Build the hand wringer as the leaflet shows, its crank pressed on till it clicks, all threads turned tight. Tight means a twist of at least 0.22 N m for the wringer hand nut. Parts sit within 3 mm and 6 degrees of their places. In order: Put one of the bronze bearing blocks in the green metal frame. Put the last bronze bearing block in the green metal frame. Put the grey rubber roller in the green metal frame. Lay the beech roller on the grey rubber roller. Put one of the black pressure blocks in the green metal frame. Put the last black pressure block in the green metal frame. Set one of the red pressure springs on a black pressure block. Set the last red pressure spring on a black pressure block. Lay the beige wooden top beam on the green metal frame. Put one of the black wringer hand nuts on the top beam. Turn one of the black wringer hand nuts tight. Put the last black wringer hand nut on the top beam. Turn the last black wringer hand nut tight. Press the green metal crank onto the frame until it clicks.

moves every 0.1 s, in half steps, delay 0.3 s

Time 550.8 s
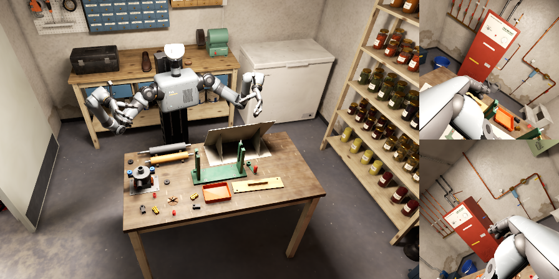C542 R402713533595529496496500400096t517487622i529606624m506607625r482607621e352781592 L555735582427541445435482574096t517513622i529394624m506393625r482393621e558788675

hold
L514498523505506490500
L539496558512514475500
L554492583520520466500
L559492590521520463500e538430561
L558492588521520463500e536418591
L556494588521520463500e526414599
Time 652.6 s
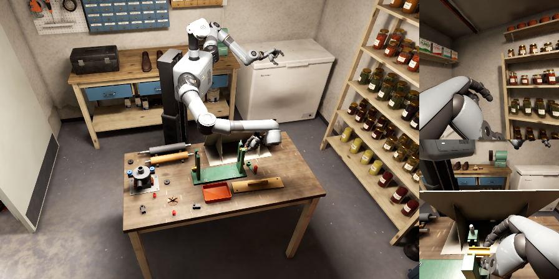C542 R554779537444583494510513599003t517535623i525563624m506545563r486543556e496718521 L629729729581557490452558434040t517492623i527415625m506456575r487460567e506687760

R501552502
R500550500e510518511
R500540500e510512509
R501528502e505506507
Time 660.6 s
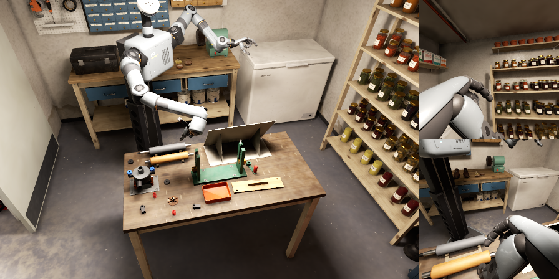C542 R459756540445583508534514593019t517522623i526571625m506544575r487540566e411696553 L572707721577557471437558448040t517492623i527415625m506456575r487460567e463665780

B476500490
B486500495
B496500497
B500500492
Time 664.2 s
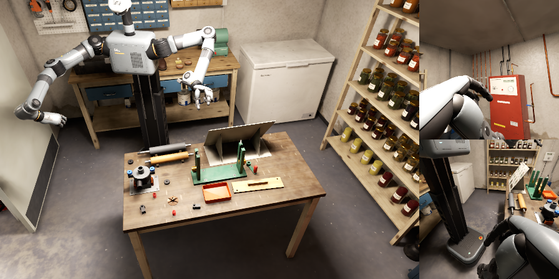C542 R279756569484583553599514509019t517522623i526571625m506544575r487540566e270696623 L491707545507557418426558534040t517492623i527415625m506456575r487460567e497665672

Lt500504501i500495501m500500508r500501503
Lt500511500i501488500m500490529r501502519
Lt500517499i502484499m500462545r499480545
Lt500516498i501485498m500440539r496447551
Li501490498m500454521r495434533
Lm500473503r496458511
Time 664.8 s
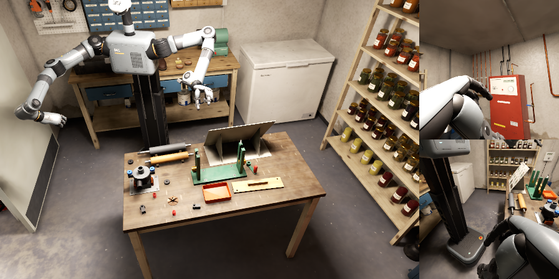C542 R279756569484583553599514509019t517522623i526571625m506544575r487540566e270696623 L491707546507557418426558534047t517497624i528409626m506456586r487462572e498665672

Lm500488500r498481498
Lm500492499r499491498
L491512505504504494500t500497501i500504501m500506500r500500499
L472546516519514481500t500491502i499510502m500511500r501508499
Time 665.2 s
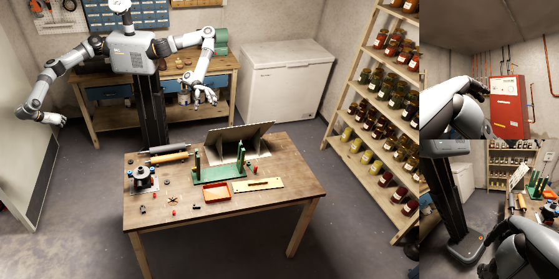C542 R279756569484583553599514509019t517522623i526571625m506544575r487540566e270696623 L491707545507557418426558534096t516512622i529394623m506401625r483402623e498665672

L454576525530522470500t500490501i499511501m500512500r501511500
L447586529535526467500i499511500m500505500r500504500
L444588528536526468500t500496500i500503500m500505500r500505500
L444590528535526473500t500495500i500503500m500503500
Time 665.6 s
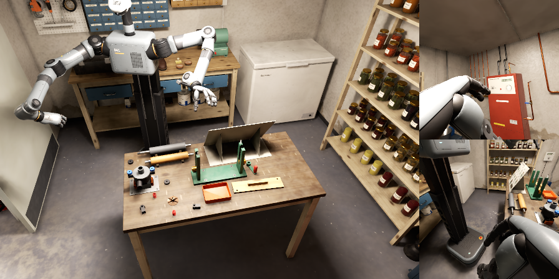C542 R279756569484583553599514509019t517522623i526571625m506544575r487540566e270696623 L489711547507562421431560541093t517509623i529398625m506401625r483400621e497664672

L443594531536526475500t500493501i500502500e501490460
L443594531536524481500t500499500i500500499
L443596531536522487500t500496500i500501500m500502500
L442594529535520492500t500487500i500506501m500504500
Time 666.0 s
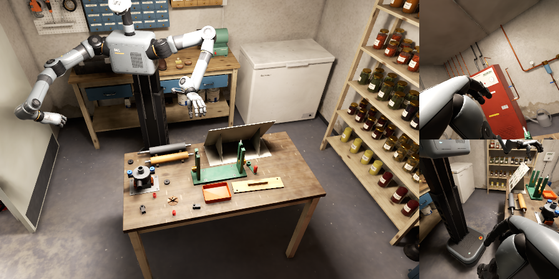C542 R279756569484583553599514509019t517522623i526571625m506544575r487540566e270696623 L477731554510578438456559567076t517501624i528407625m506408625r483408621e498663667

L443594531535516496500t500500499i500501500m500499500
L443594531534514499500t500504500m500498500
L444596528533510503500
L444596528534506505500
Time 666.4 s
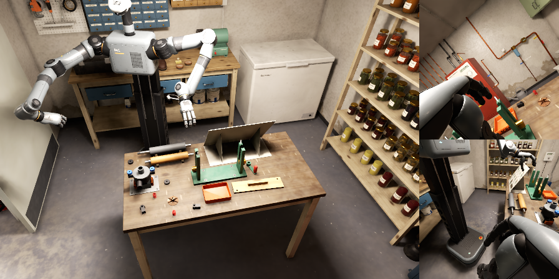C542 R279756569484583553599514509019t517522623i526571625m506544575r487540566e270696623 L465752561510590458475543587067t517494624i528410625m506411625r483409621e498664656

L444594528534500507500
L443594531535496509500
L442594529535494509500
L444596528534494512500
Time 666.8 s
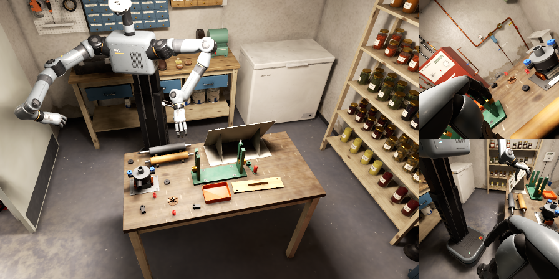C542 R279756569483583553599514509019t517522623i526571625m506544575r487540566e270696623 L452773568506598481482520596072t517498624i528410625m506409625r483409621e497670641

L454580525529494509500
L475542513517496505500
L493510505
hold
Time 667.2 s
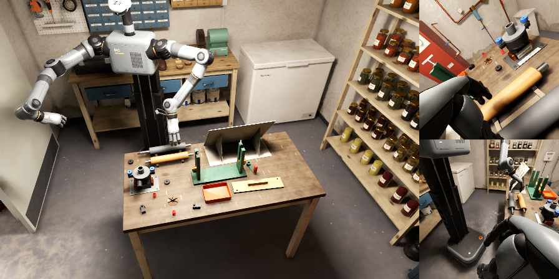C542 R279756569484583553599514509019t517522623i526571625m506544575r487540566e270696623 L440794575499600507478493597072t517498624i528409624m506409625r483409621e491680625

L501498502
L498508501
L492530501500498500500
L487546500e481534477
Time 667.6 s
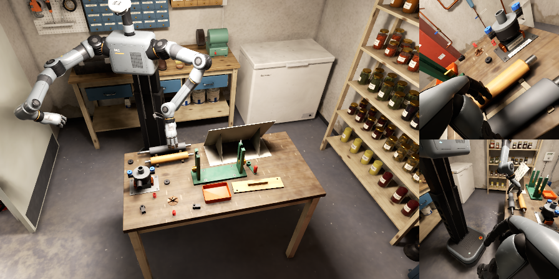C542 R279756569484583553599514509019t517522623i526571625m506544575r487540566e270696623 L436799577497599515476485596072t517498624i528409624m506409625r483409621e489683621

L488548502500498500500e479534476
L492540503498498501500
L498534505
L499526504
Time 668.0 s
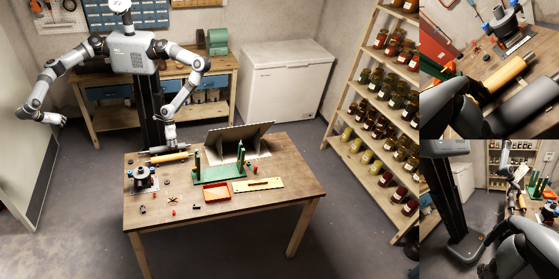C542 R279756569484583553599514509019t517522623i526571625m506544575r487540566e270696623 L435805577497599515475485596072t517498624i528409624m506409625r483409621e487688619

L501514502
hold
hold
hold
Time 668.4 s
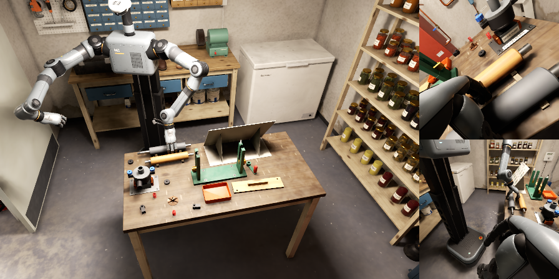C542 R279756569484583553599514509019t517522623i526571625m506544575r487540566e270696623 L434813577496599514475486596072t517498624i528409624m506409625r483409621e484693616

Lt500497500i499505500m500504500r500505500
Li499506500m500505500
Lt500497500i499506500m500505500r500505500
Lt500497500i499506500m500505500r500505500
Lt500497500i499505500m500505500r500505500
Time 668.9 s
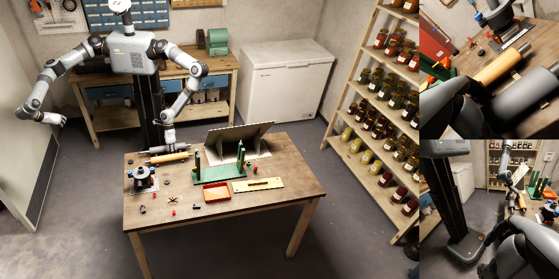C542 R279756569484583553599514509019t517522623i526571625m506544575r487540566e270696623 L434813577496599514475486596071t517497624i527410624m506409625r484410621e484694616

Lt500497500i499505500m500505500r500505500
Lt500497500i500505500m500505500r500505500
Lt500497500i500505500m500505500r500505500
Lt500497500i500505500m500505500r500505500
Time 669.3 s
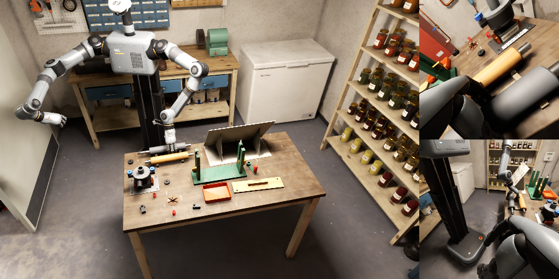C542 R279756569484583553599514509019t517522623i526571625m506544575r487540566e270696623 L434813577496599514475486596060t517494624i527418625m506416625r484417621e484694616

Lt500496500i500499500m500505500r500505500
Lt500496500m500505500r500505500
Lt500496500m500501500r500501500
Lt500496500i500503500m500502500r500501500
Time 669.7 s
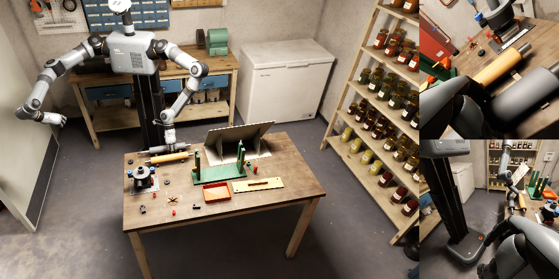C542 R279756569484583553599514509019t517522623i526571625m506544575r487540566e270696623 L434813577496599514475486596051t517490624i526423625m506422625r485423621e484694616

Lt501477496i499514498m500507498r500503499
Lt503460489i498523495m500513496r500506499
Lt505453483i498526493m500516495r501508498
Lm500516495
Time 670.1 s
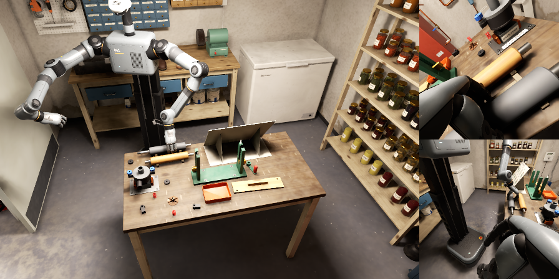C542 R279756569484583553599514509019t517522623i526571625m506544575r487540566e270696623 L434813577496599514475486596048t517488624i526422625m506424625r485424621e484694616

Lt505452482i498528491m500519494
L500496500
L500488500
L500474500
L500454500
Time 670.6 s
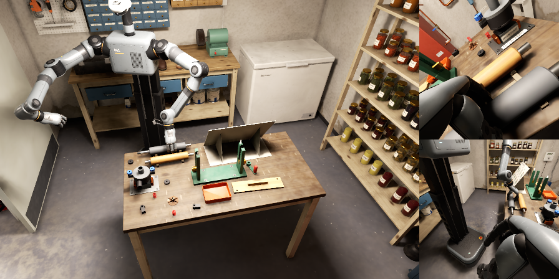C542 R279756569484583553599514509019t517522623i526571625m506544575r487540566e270696623 L434813577496599514475486596043t516484624i526425624m506425625r485425621e484694616

L497438499e515454512
L497422499e515450514
L498428501
L498458501
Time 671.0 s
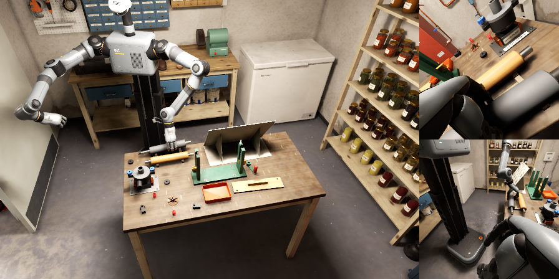C542 R279756569483583554599514509019t517522623i526571625m506544575r487540566e270696623 L434808577497599514475486596043t516485624i526426625m506425625r485425620e485691618

hold
hold
hold
L498448501
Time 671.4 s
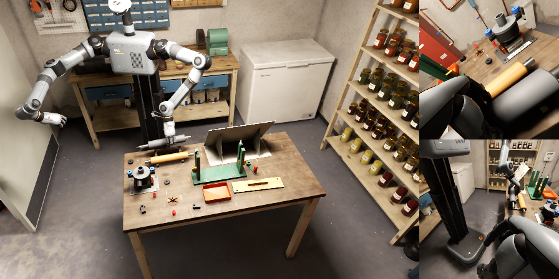C542 R279756569484583554599514509019t517522623i526571625m506544575r487540566e270696623 L434798577497599514475486596043t516485624i526426625m506425625r485425620e488683621

L499404503
L496382501
L498392505e520442552
L499430503
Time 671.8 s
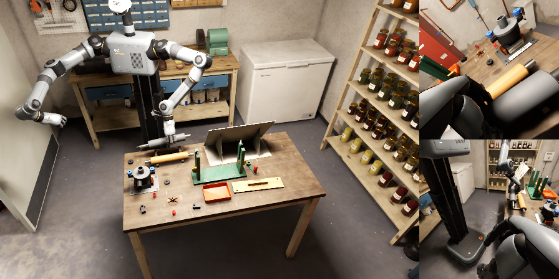C542 R279756569483583554599514509019t517522623i526571625m506544575r487540566e270696623 L434792577497599514475486596043t516485624i526426625m506425625r485425620e489681622

L498472501
L500494500
hold
B500500499
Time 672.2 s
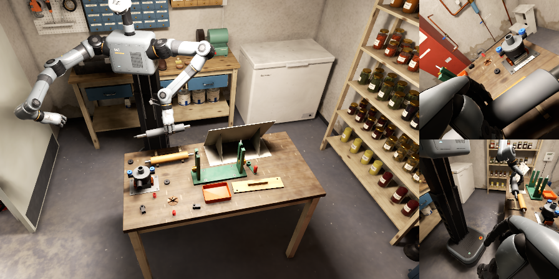C542 R279756569484583553599514509019t517522623i526571625m506544575r487540566e271696623 L434775578497599514475486596043t517485624i526426624m506425625r485425620e493670631

B500500490
B500500474
R495500504 L496490501t506452481r500507499 B500500455
L492490501 B500500441
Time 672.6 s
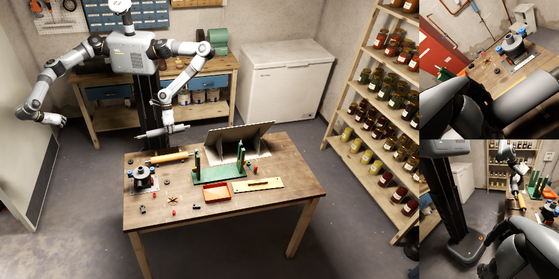C542 R279756569484583554599514509019t517522623i526571625m506544575r487540566e270696623 L434776577497599514475486596043t517485624i526426625m506425625r485425620e493670631

R491502505 L489492500 B500500434
B500500434
B500500439
B500500450
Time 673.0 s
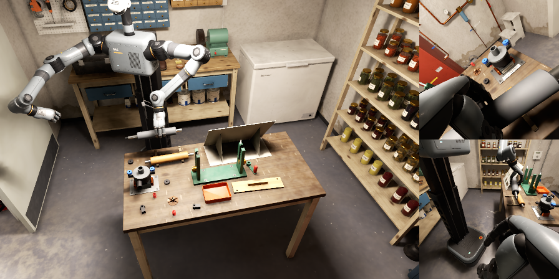C542 R264756583491583555599514496019t517522623i526571625m506544575r487540566e264696636 L418776570498599514488486598043t517485624i526426625m506425625r485425620e486670619

B500500465
R504498501 L505494502 B500500483
R504498499 L504494501 B505500496
R503498497 B518500502
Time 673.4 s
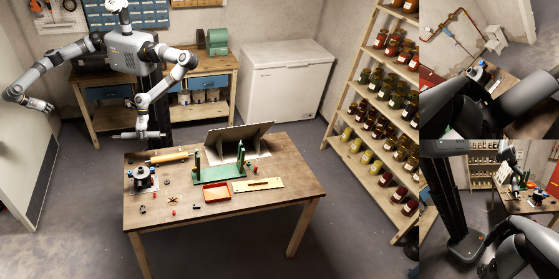C542 R246756605501583556597513479019t517522623i526571625m506544575r487540566e255696657 L396776565501599514505486599043t518485624i526425625m506425625r485425620e470671599

L501492497 B533500502
B544500501
B550500500
B549500500
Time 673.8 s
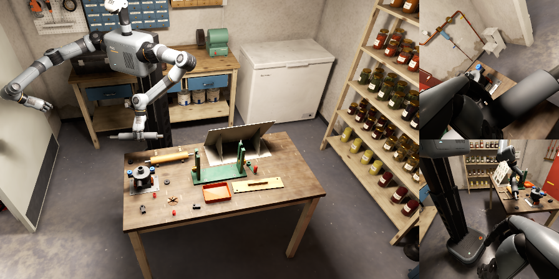C542 R244755604501583555596514477019t517522623i526571625m506544575r487540566e253696658 L393775562501599514507486599043t518485624i526426625m506425625r485425620e466671594

B542500500
B529500500
B514500500
L508486516499500503500 B503500507
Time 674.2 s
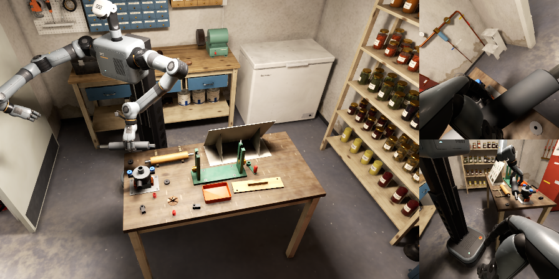C542 R234757582502583556597513478019t517522623i526571625m506544575r487540566e245696640 L383776541502599515506485599043t518485624i526425625m506425625r485425620e458671576

B499500522
R507494514 L507488514 B499500541
R506496500 B500500557
R504502488 L502498489 B500500565
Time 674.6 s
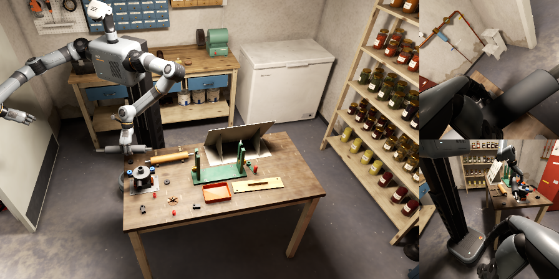C542 R232756576501583556597513479019t517522623i526571625m506544575r487540566e241696633 L382776536501599515505485599043t518485624i526425625m506425625r485425620e455670570

R502504487 B500500565
L500492500 B500500560
Lt503452481r500506500 B500500549
R495494515 B500500532
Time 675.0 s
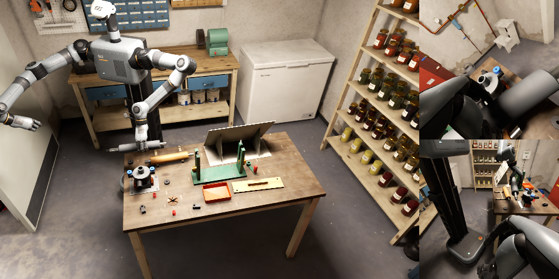C542 R250756556492583555599513495019t517522623i526571625m506544575r487540566e247696615 L404776542499599515489485598043t518485624i526425625m506425625r485425620e468670585

R493498509 B500500513
R491504503 L490492497
Lr500508499
hold
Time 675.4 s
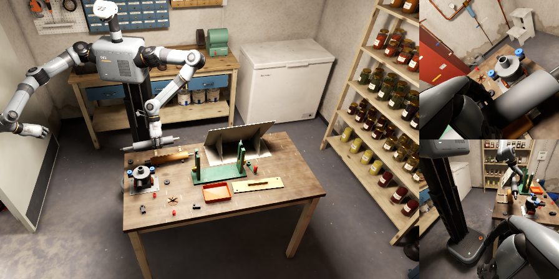C542 R265755543484583554599514508019t517522623i526571625m506544575r487540566e256696597 L420776550496599514476486596043t516484624i526426625m506425625r485424621e479670602

hold
hold
hold
hold
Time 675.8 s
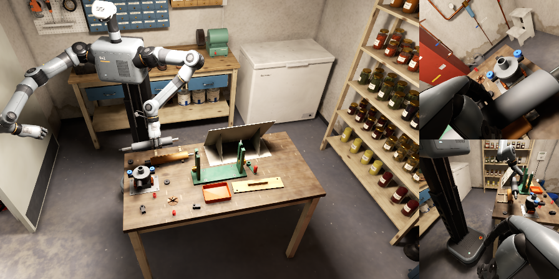C542 R263756543485583554599513507019t517522623i526571625m506544575r487540566e256696598 L418776548497599514477485596043t516484624i526426625m506425625r485424621e478671601

hold
hold
L539460495t506452481
L581428489
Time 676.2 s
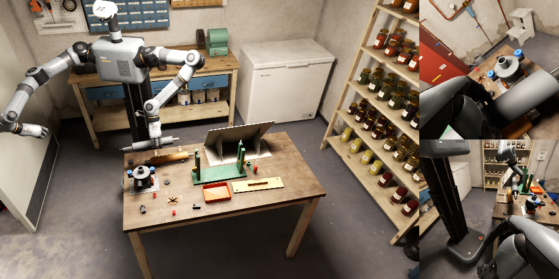C542 R264756543484583554599514507019t517522623i526571625m506544575r487540566e256696598 L419776549497599514476486596043t516484624i526426625m506425625r485424621e478671601

L603414485500498500500
L601420486
L604428483
L607440479
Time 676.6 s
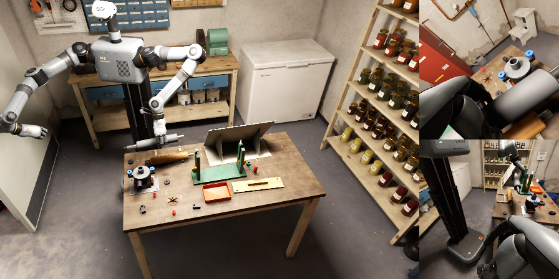C542 R263756543485583554599513507019t517522623i526571625m506544575r487540566e256696598 L429767546497599514476485596043t517484624i526426625m506425625r485425621e482667611

L611456478500498500500
L615470479
L618480480499498498500e498500520
L620486479e501506508
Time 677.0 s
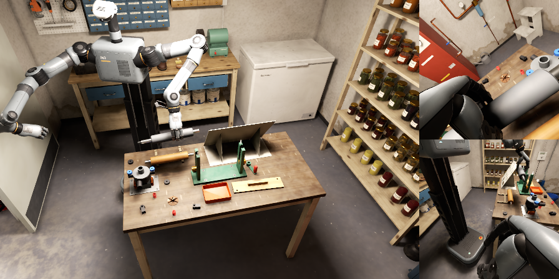C542 R264756543485583554599514508019t517522623i526571625m506544575r487540566e256696598 L452755543497599515476485596043t517484624i526426625m506425625r485425621e484662631

L620490479e501504497
L620490479e500502483
L616490481499498498500e500502477
L616490481e501504466
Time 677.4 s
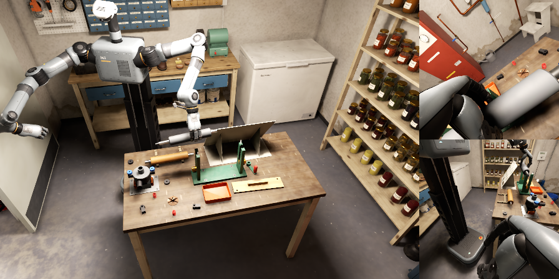C542 R264756543484583554599514507019t517522623i526571625m506544575r487540566e256696598 L478753538497599515474485596043t517484624i526425625m506425625r485425621e484661636

L612494482e500504458
L602500483e497506450
L564514488
L527528497
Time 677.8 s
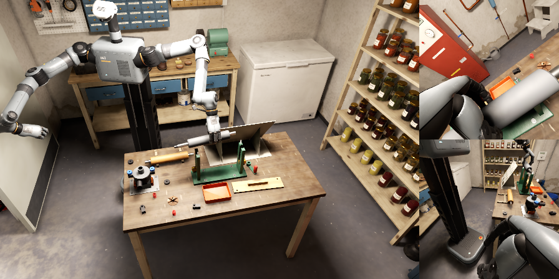C542 R264756543484583554599514507019t517522623i526571625m506544575r487540566e256696598 L504753534498599515474485595043t517484624i526425625m506425625r485425621e484662631

L503518501
hold
hold
hold
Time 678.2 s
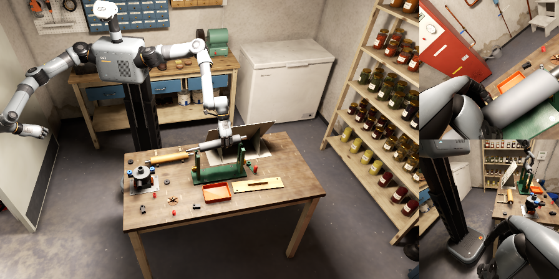C542 R264756543484583554599514508019t517522623i526571625m506544575r487540566e256696598 L517760531498599515474485595043t517484624i526425625m506425625r485425621e483663621

hold
hold
L494488502
L492486503
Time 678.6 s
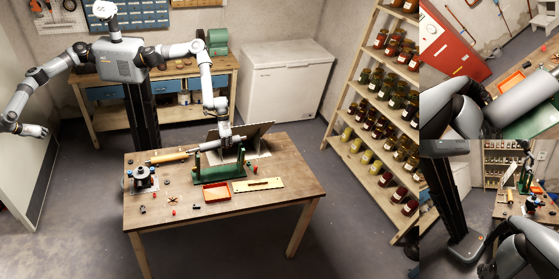C542 R264756543484583554599514507019t517522623i526571625m506544575r487540566e256696598 L517760531498599515473486595043t517484624i526425625m506425625r485425621e483664621

hold
L495488504
hold
hold
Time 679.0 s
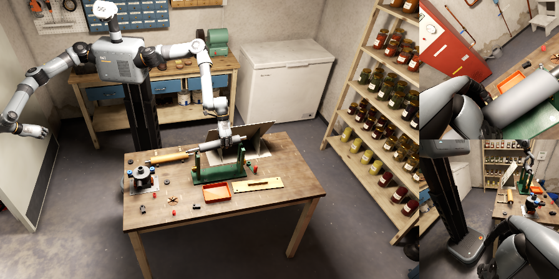C542 R264756543484583554599514507019t517522623i526571625m506544575r487540566e256696598 L516759531498599515474485595043t517484624i526425625m506425625r485425621e483663621

L502492495500502506500
L502492487498506513500
L498498484496508512500t504452481m500518494
L498502488496504508500
L499500496499502504500
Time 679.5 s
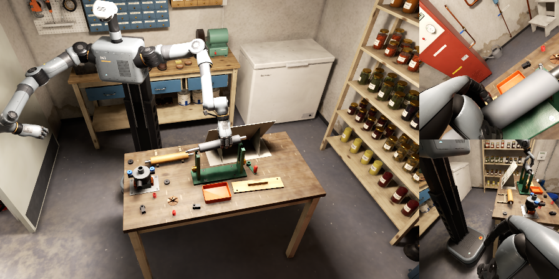C542 R264756543484583554599514508019t517522623i526571625m506544575r487540566e256696598 L517760531497599515474485595043t517484624i526425625m506425625r485425621e483664620

hold
hold
hold
hold
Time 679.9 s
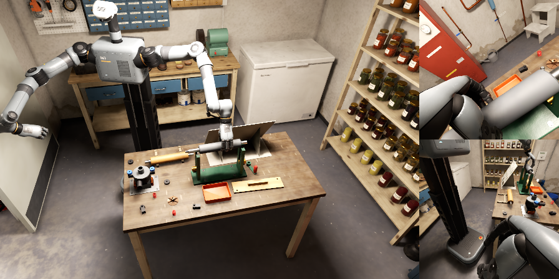C542 R264756543484583554599514508019t517522623i526571625m506544575r487540566e256696598 L517762528491599513479485597043t516484624i526426625m506425625r485425621e482665614

hold
L499496503499498503500
L499504503
L497510503
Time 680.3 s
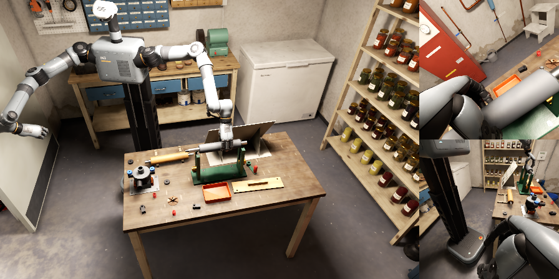C542 R264756543484583554599514507019t517522623i526571625m506544575r487540566e256696598 L517762528491599513479485597043t516484624i526426625m506425625r485425621e482665614

L497510503
L497510503e497502484
L497508503
L496500499
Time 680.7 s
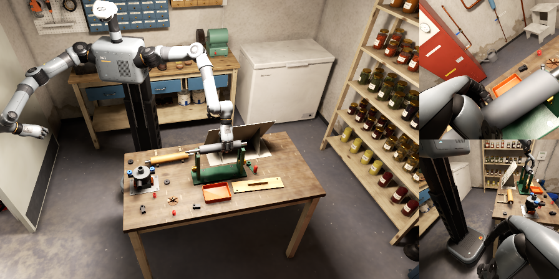C542 R264756543484583554599514507019t517522623i526571625m506544575r487540566e256696598 L517765528490599513478485596043t516484624i526426625m506425625r485425621e482666613

hold
hold
hold
hold
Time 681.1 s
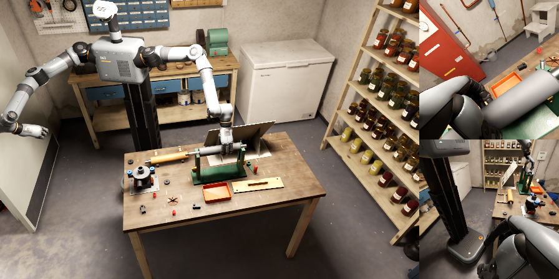C542 R264756543484583554599514507019t517522623i526571625m506544575r487540566e256696598 L517768528490599513478485596043t516484624i526426625m506425625r485425621e481667610

hold
L497512503
L497534503
L497546503
L499546503
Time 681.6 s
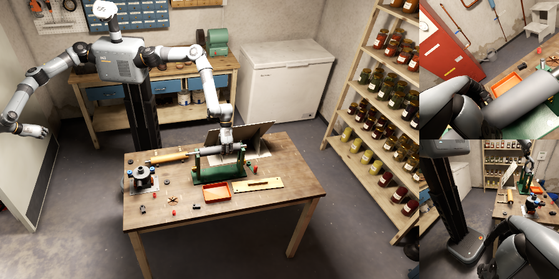C542 R264756543484583554599514507019t517522623i526571625m506544575r487540566e256696598 L517769528490599513478485596043t516484624i526426625m506425625r485425621e481667610

L499546503
L499544503
L497544503e499540492
L497542503e501542497
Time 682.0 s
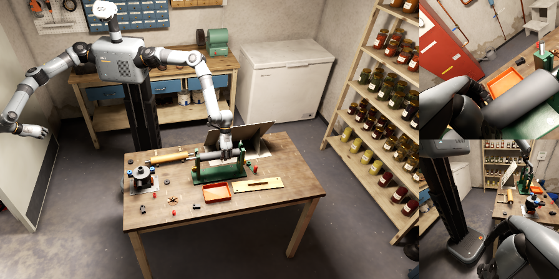C542 R264756543484583554599514507019t517522623i526571625m506544575r487540566e256696598 L517780528490599513478485596043t516484624i526426625m506425625r485425621e480672604

L499532503
L499520503
L499510503
L497506503
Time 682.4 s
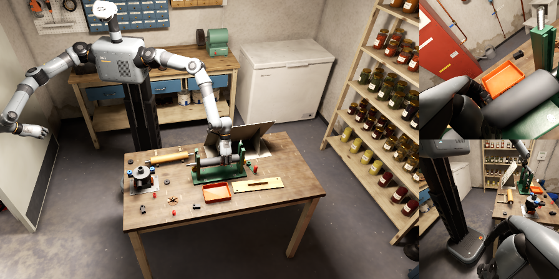C542 R264756543484583554599514507019t517522623i526571625m506544575r487540566e256696598 L517792528490599513478485596043t516484624i526425625m506425625r485424621e479681601

hold
hold
hold
hold
